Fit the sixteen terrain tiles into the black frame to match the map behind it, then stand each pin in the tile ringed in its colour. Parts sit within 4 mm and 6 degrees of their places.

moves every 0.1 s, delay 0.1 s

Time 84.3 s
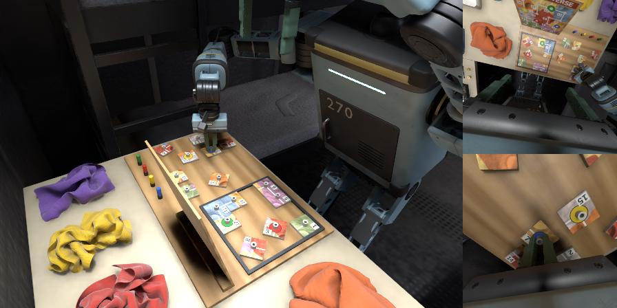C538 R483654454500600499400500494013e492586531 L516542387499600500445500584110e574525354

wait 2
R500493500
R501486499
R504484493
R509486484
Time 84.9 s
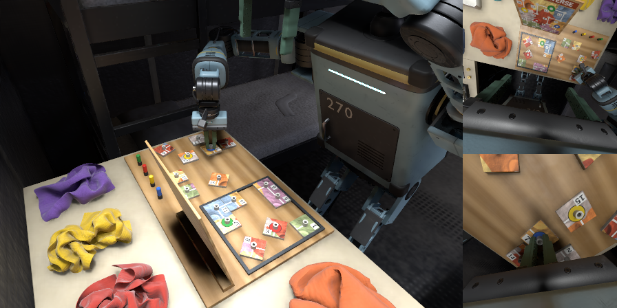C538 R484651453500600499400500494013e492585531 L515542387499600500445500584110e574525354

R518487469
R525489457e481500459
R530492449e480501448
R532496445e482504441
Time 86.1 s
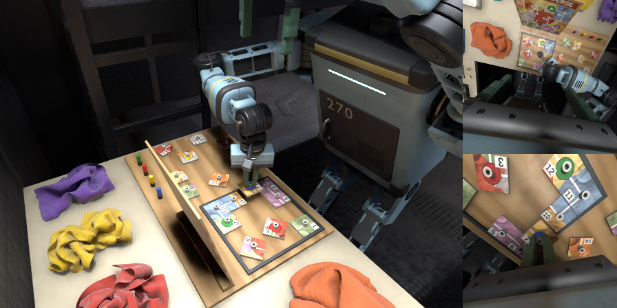C538 R516649401500600499400500494013e483591472 L516542387499600500445500584110e574525354

R500506500
hold
hold
hold
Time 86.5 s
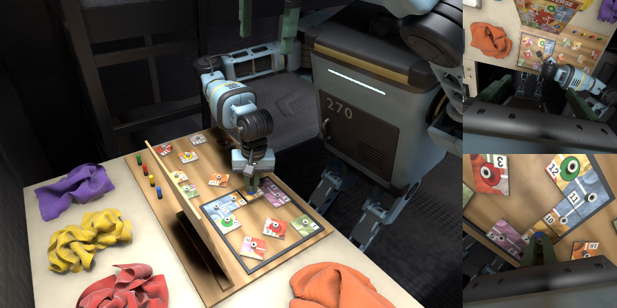C538 R516651401500600499400500494013e483592472 L516542387499600500445500584110e574525354

hold
R500501500500499500500
R500503501
R500504501500499500500
R500504500
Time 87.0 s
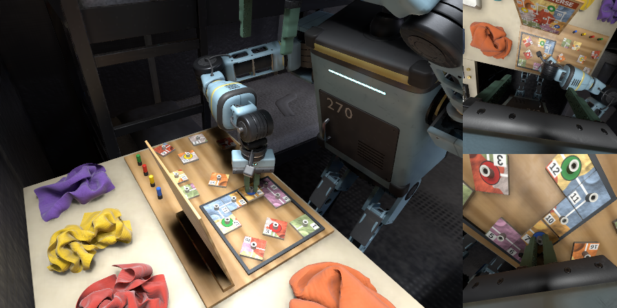C538 R516652401500600499400500493013e483593473 L516543387499600500445500584110e574525354

R499505500
R499505501
R499503502
R500502501
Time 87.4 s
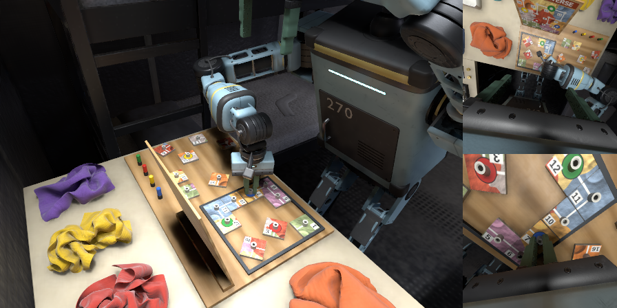C538 R516654402500600499400500493013e483594473 L516543387499600500445500584110e574525354

R500501501
hold
hold
R500500500500500500516
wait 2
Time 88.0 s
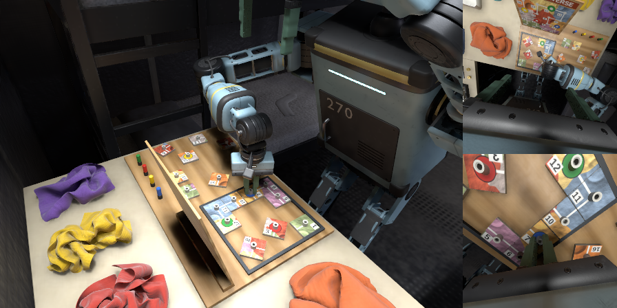C538 R516654402500600498400500492018e483594473 L516543387499600500445500584110e574525354

R500500500
hold
hold
R500491500
R499483501
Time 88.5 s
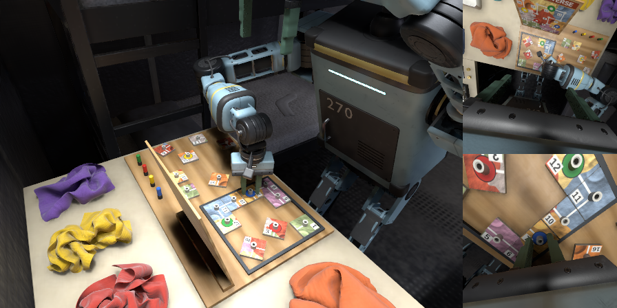C538 R516653402500600498400500492029e483593473 L515543387499600500445500584110e574525354

R494484504500502500500
R487490509500504500500
R475493518500508500500
R465495526500511500500e496491535
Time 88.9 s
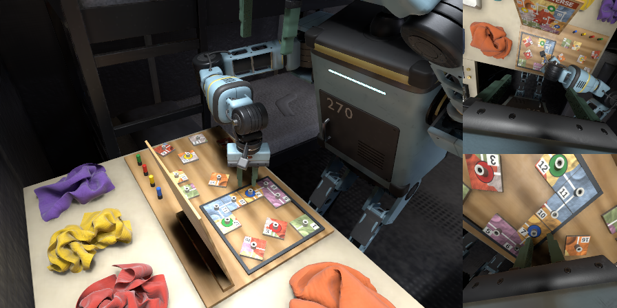C538 R509647406500600498400500499029e482590480 L516543387499600500445500584110e574525354

R459496532501513500500
R457496533501514500500
R456497533500514500500
R455498534500514500500
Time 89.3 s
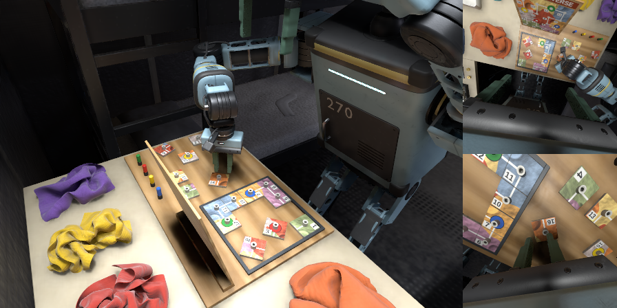C538 R490646420500600499402500520029e481588498 L516543387499600500445500584110e574525354

R455500534500514500500
R456500533500514500500e506494529
R457501533500514500500e506493525
R456501533500514500500
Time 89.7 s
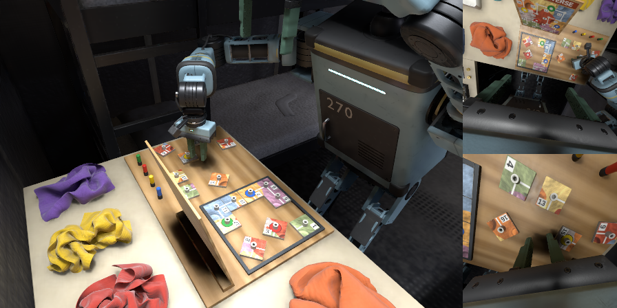C538 R472645432500600499408501538029e483586509 L516542388499600500445500584110e575525354

R456503533500514500500
R456503533500514501500
R458504532501514501500
R462504529501513500500
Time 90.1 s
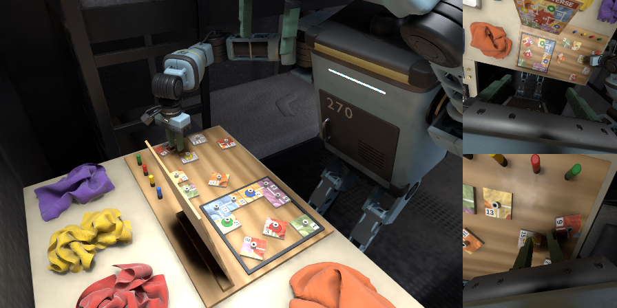C538 R450647448500600499420500559029e486586518 L516542387499600500445500584110e574525354

R472503521500509500500
R483503512500505501500
R493505505500502501500
R498507501
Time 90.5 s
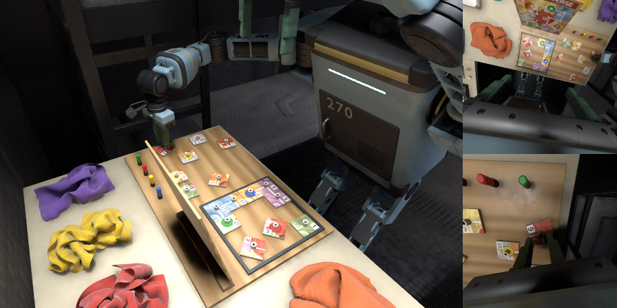C538 R441649455499600499426500567029e486586519 L516542387499600500445500584110e575525354

R500505500
hold
hold
R500505500e499498499
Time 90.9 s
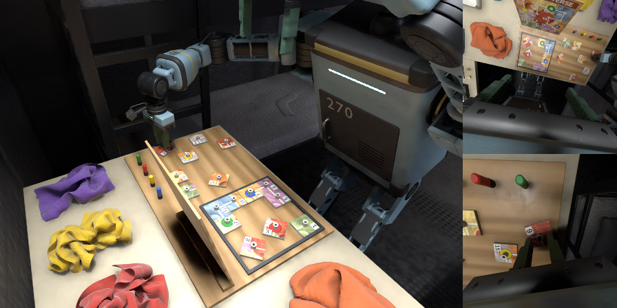C538 R441650455499600499426500567029e486587519 L516542387499600500445500584110e574525354

R500510501501500500500
R500509500
R500507500
R500504500
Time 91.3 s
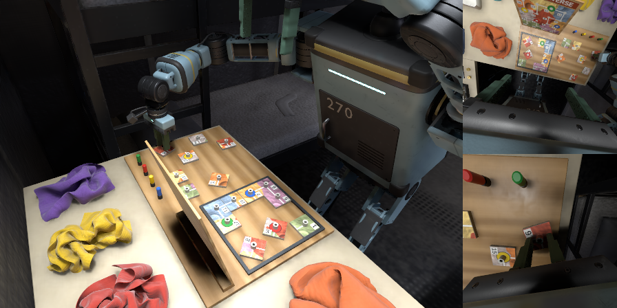C538 R441654455499600500425500567029e486587518 L516542387499600500445500584110e574525354

hold
hold
R500500500500500500478
hold
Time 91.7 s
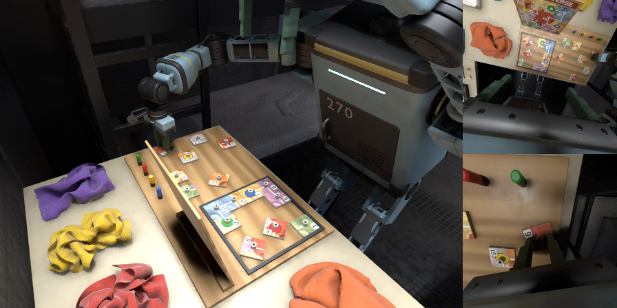C538 R441654455499600500425500567027e486587518 L516542387499600500445500584110e574525354

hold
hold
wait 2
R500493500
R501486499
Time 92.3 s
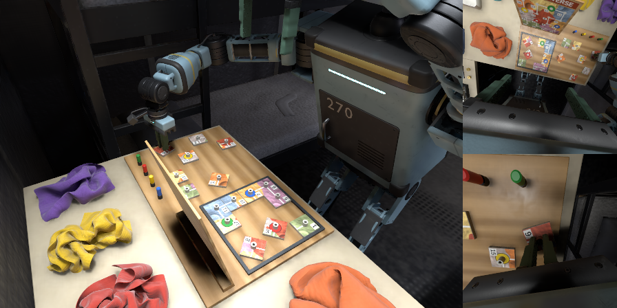C538 R441654455499600500425500567013e486587518 L516543387499600500445500584110e574525354

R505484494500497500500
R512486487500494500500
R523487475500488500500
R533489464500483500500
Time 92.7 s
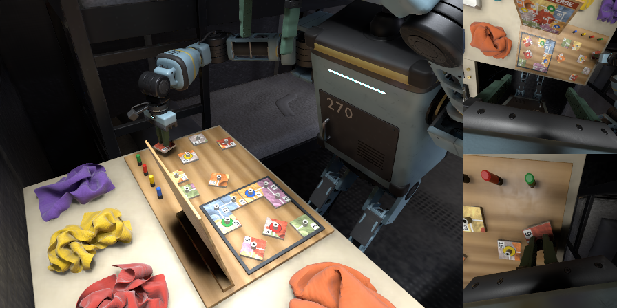C538 R445647451499600500421499562014e486585517 L516542387499600500445500584110e574525354

R539493457500480500500e493497480
R541495455500478500500
R541497454500478500500
R542498454500478499500
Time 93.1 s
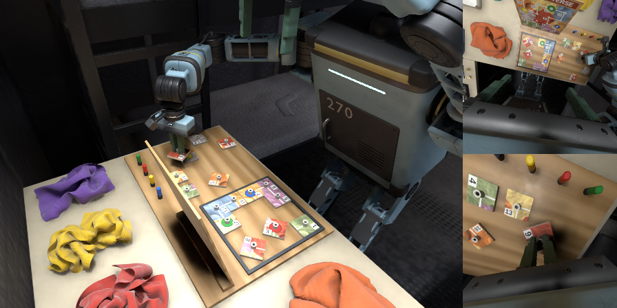C538 R463644432498600500406499534013e483585506 L516542387499600500445500584110e574525354

R542499455500478499500e494501462
R541500455500479500500e496500459
R542501454500478500500e498502456
R542502454500478500500e500503453
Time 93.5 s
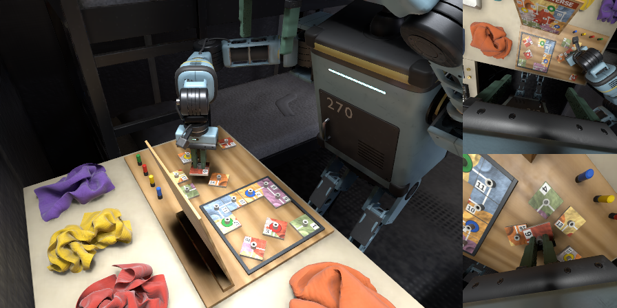C538 R482644412499600500400499501013e481586488 L516542387499600500445500584110e575524354

R541503454500479500500e504503452
R541503455499479500500e507503451
R540503457499479500500e510503453
R536505461500481500500e513504456
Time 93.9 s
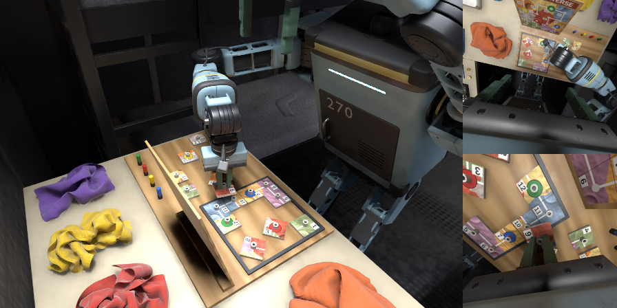C538 R499645395499600499404499472013e483587471 L516542387499600500445500584110e575524354

R526506471500486500500
R516511483500492499500
R507512493499497499500
R501509498499499500500
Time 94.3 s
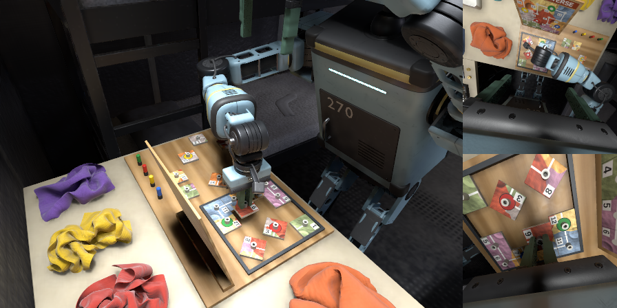C538 R512648382499600500413499452013e488589456 L516543387499600500445500584110e575525354

R500505500
R500502500
R500501500
hold
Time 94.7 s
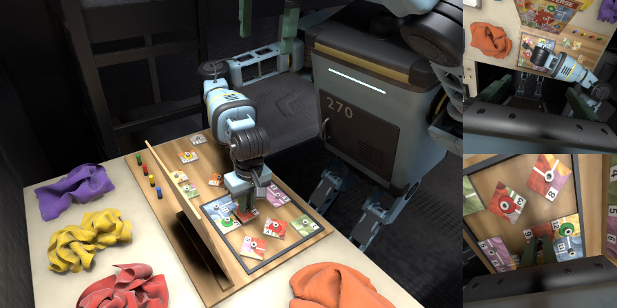C538 R512651382499600499413499451013e488591456 L516542387499600500445500584110e575524354

hold
hold
R500501501
R500503501
R500505501
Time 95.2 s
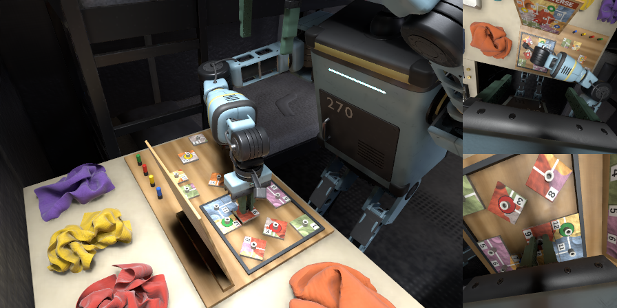C538 R512651382499600499413499451013e488591456 L516542387499600500445500584110e575524354

R500505500
R498505500
R497505500
R497503501
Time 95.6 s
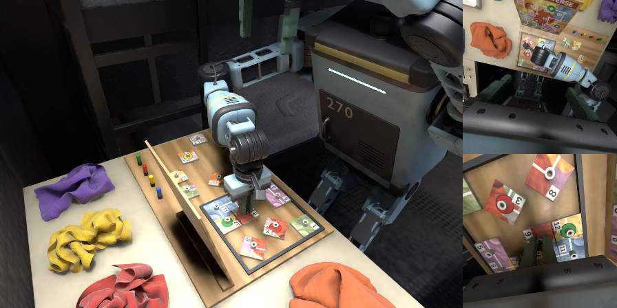C538 R511654382499600499413499451013e488592457 L516542387499600500445500584110e575524354

hold
hold
R499500501500500500515
hold
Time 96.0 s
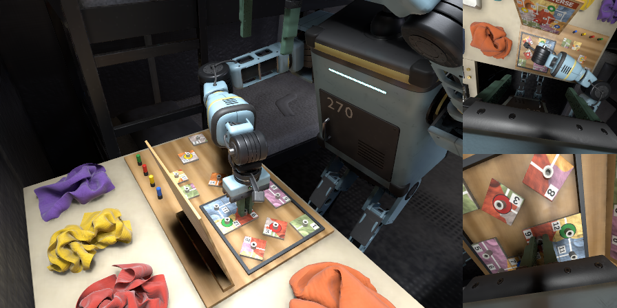C538 R511654382499600499413499451013e488592457 L516542387499600500445500584110e575524354

hold
hold
hold
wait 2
R500491500
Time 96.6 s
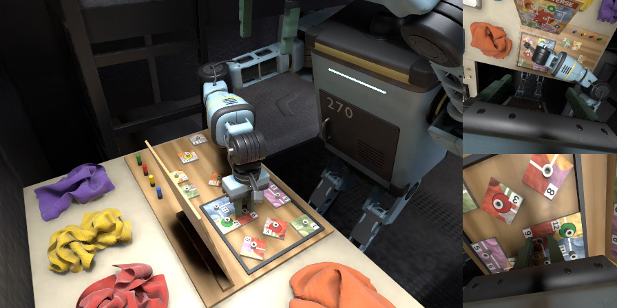C538 R511654382499600499413499451028e488592457 L516542387499600500445500584110e575524354

R500484498
R501484493
R503489485500499500500
R504494472501498500500
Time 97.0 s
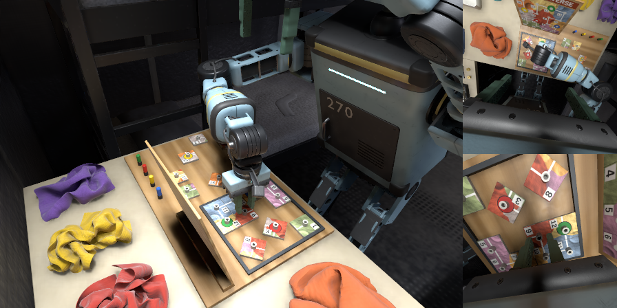C538 R511649381499600499413499451028e488590456 L516542388499600500445500584110e575524354

R506497460500497500500
R507499455500496500500e523495459
R507501457500496500500
R505502468
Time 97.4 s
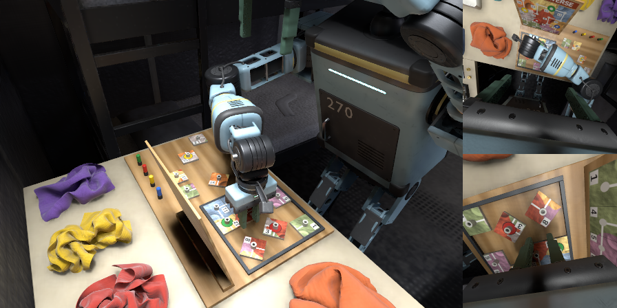C538 R514647363499600500416499446028e499588437 L515543387500600500445500584110e574525354

R503503480499499501500
R501506491
R501508498
hold
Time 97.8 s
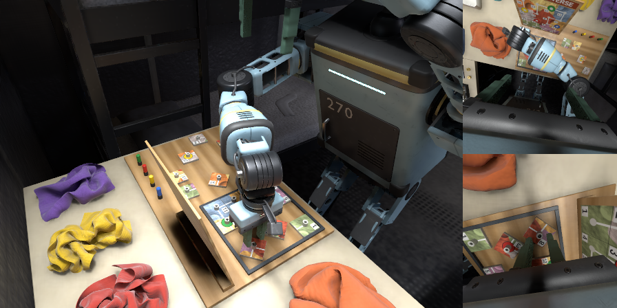C538 R515649355499600499416499445028e503589432 L516542387499600500445500584110e574525354

R499502500
hold
hold
hold
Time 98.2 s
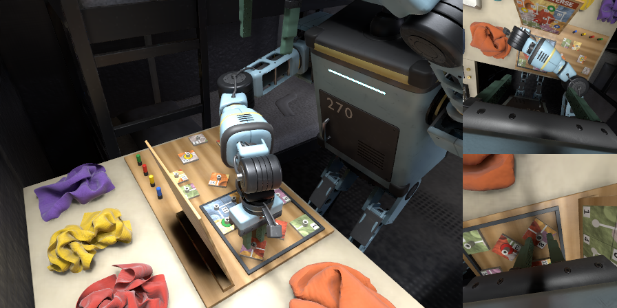C538 R515650355499600499416498445028e503590432 L516542387499600500445500584110e574525354

R500504500
R500509500
R500509500
R500507500
hold
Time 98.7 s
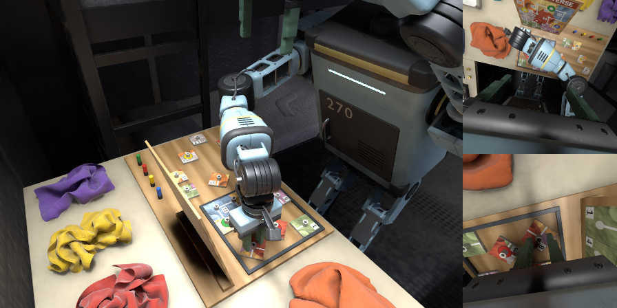C538 R515653355499600499416498445028e504592432 L516543387499600500445500584110e574525354

hold
R500500500500500499479
hold
R500500500500500500500
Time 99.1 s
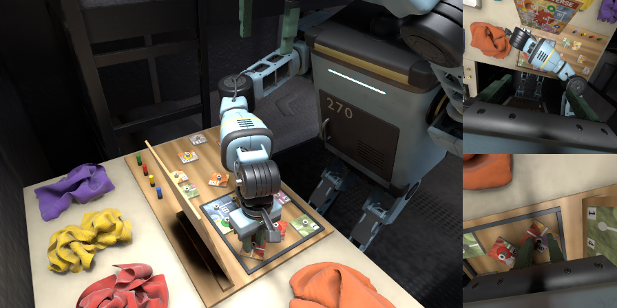C538 R515654355499600499416499445020e504592432 L516542387499600500445500584110e574525354

hold
hold
hold
R500493500
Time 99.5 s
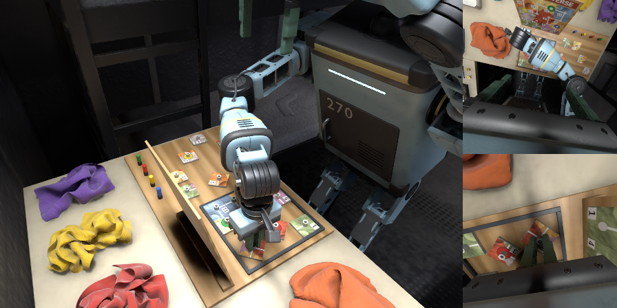C538 R515654355499600499416499445013e504592432 L516542387499600500445500584110e574525354

R500487501
R501484503500506500500
R502486507500513500500
R503488513500525500500e490493511
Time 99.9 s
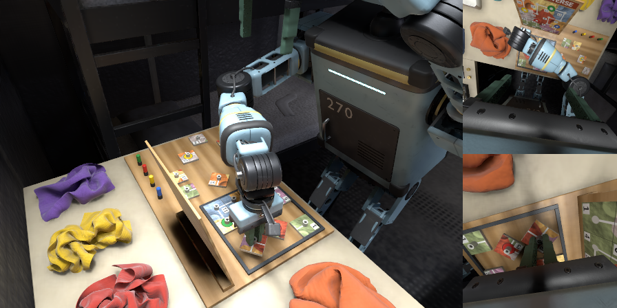C538 R516648357499600499412499453013e502589434 L516542387499600500445500584110e574525354

R505491518500537500500e487496515
R506495522500543500500e486501518
R506499524500546499500e487505519
R505498524500547499500e488505519
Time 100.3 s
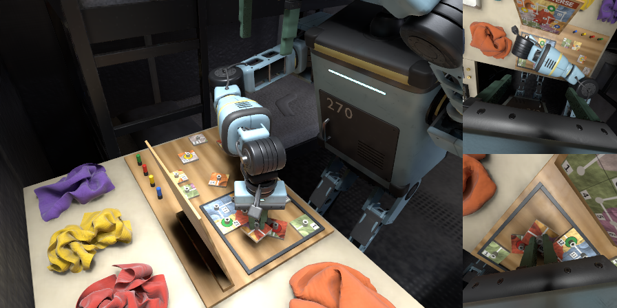C538 R518645365499600498400499505013e497589439 L515543387499600500445500584110e574525354

R506500524501547499500e490506518
R507501524501548500500e491507518
R506500523500548500500e491507518
R506502524500547500500e492508519
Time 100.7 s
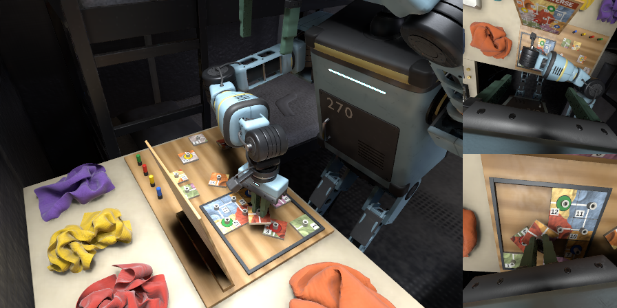C538 R520645375499600498429501570013e492591448 L516542387499600500445500584110e575525354

R506502524500547500500e493508518
R506501522500545500500
R506504520500541499500
R504506514500530500500
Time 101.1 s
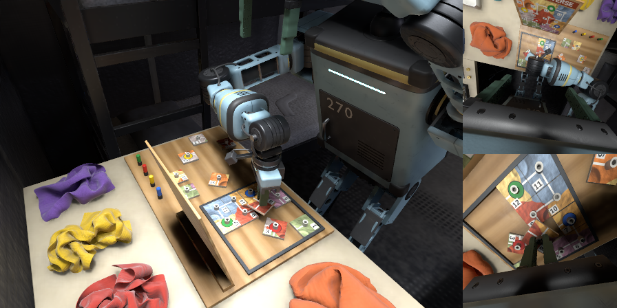C538 R523646386499600498490502599013e489595456 L516543387499600500445500584110e574525354

R502510510501519500500
R501510504501509500500
R500510501
R500506500
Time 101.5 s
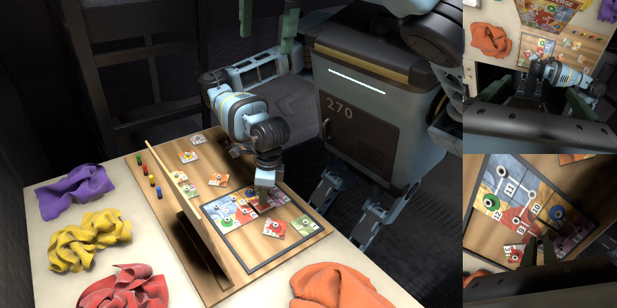C538 R524650389499600499515501599013e489599459 L516542387499600500445500584110e574525354

R500502500
R500500500499500500500
hold
hold
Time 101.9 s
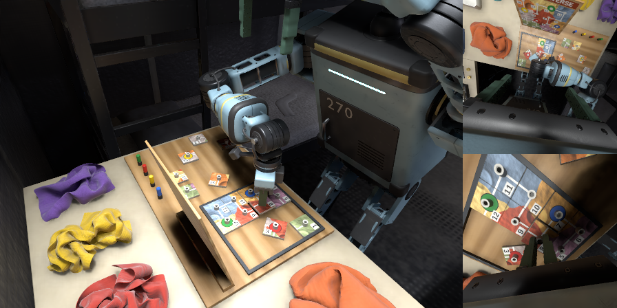C538 R524651389499600498515502599013e489600460 L516542387499600500445500584110e574525354

hold
R500502500
R500503500
R500504500
R500504500
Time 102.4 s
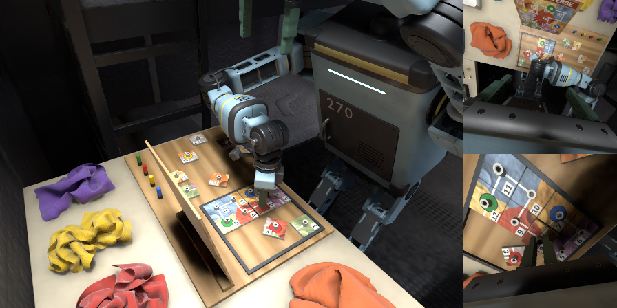C538 R523652389499600498515502599013e489600460 L516542387499600500445500584110e574525354

R500505500
R500504501
R499503501
R499502501
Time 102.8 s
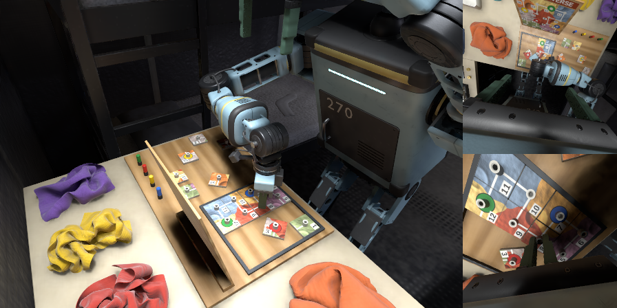C538 R524654389499600498515502599013e489601460 L516543387499600500445500584110e574525354

hold
hold
R500501501500500500515
hold
hold
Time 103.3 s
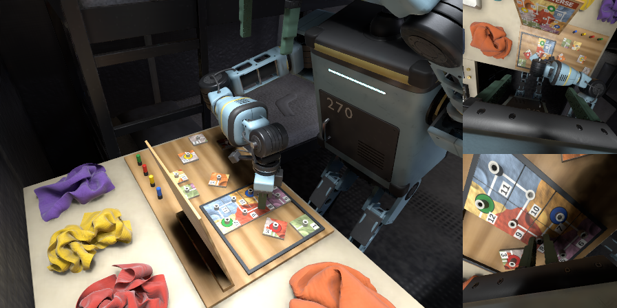C538 R523654390500600498515502599028e489602461 L516543387499600500445500584110e574525354

hold
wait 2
R499491499
R499483500
R495483504
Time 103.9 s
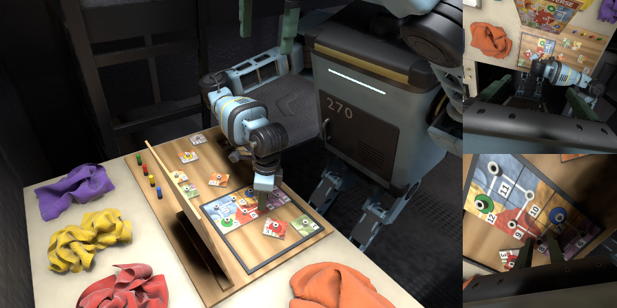C538 R523651390499600498515502599028e489600460 L515543387499600500445500584110e574525354

R489489511500501500500e493490513
R478493520
R467496529500502500500
R462498534
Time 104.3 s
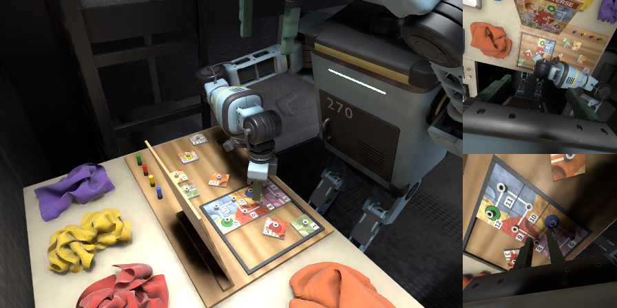C538 R518647394499600498515502599028e486597466 L516542387499600500445500584110e575525354

R460500536500502499500
R461502535501502499500e495494543
R465503532501502500500e498493537
R474503523
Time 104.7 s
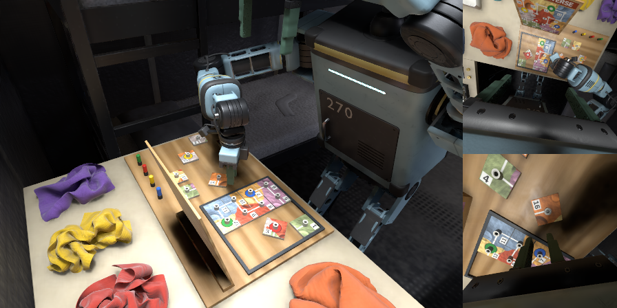C538 R498647411500600498519502598028e482594490 L515543387499600500445500584110e574525354

R485503513500501500500
R493506506
R497507502
R500505500
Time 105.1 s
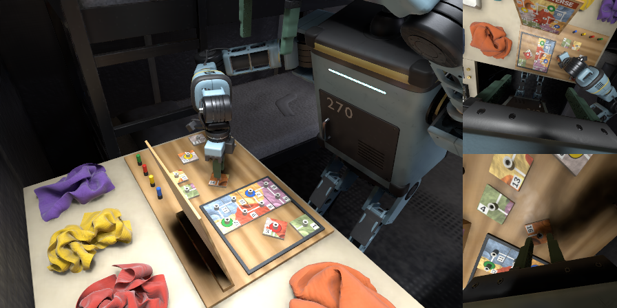C538 R492649416500600498520502598028e483595495 L516543387499600500445500584110e574525354

hold
hold
hold
R501505500
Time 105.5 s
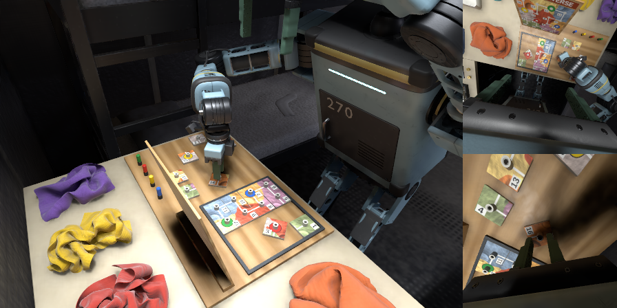C538 R492650416500600498520502598028e483595495 L516542387499600500445500584110e575525354

R501509500
R501509500
R500507500
R500504500
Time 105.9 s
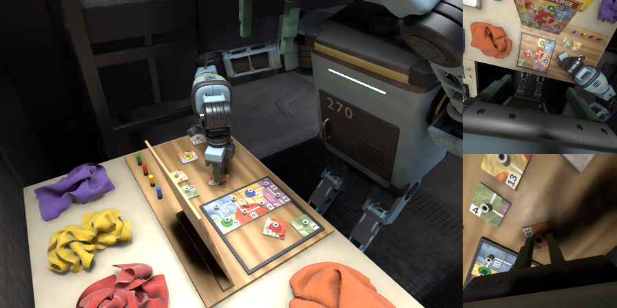C538 R492654416500600498520502598028e483597495 L516542387499600500445500584110e574525354

hold
R500500500
R500500500500500501479
hold
hold
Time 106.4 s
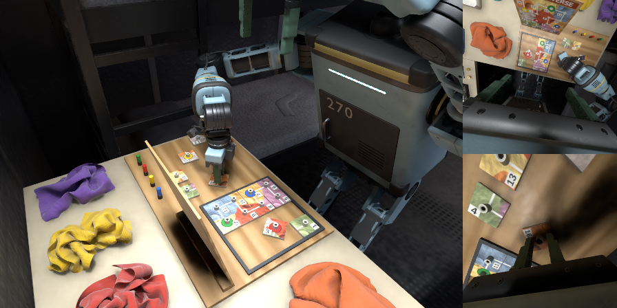C538 R492654416499600498520502598021e483597494 L516542387499600500445500584110e574525354

hold
hold
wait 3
R500493500
R500487499500499500500
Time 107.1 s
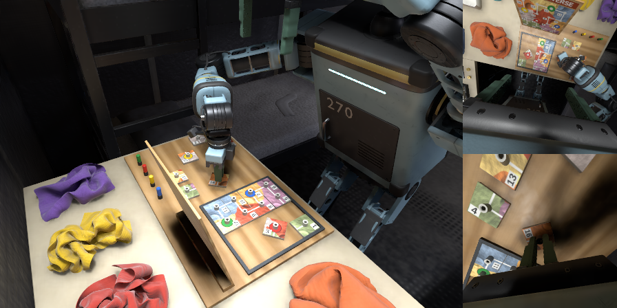C538 R492654416499600498520502598013e483597494 L516543387499600500445500584110e574525354

R502484494500494500500
R504485486501487499500
R508487474501475500500
R512490463500463500500e499491462
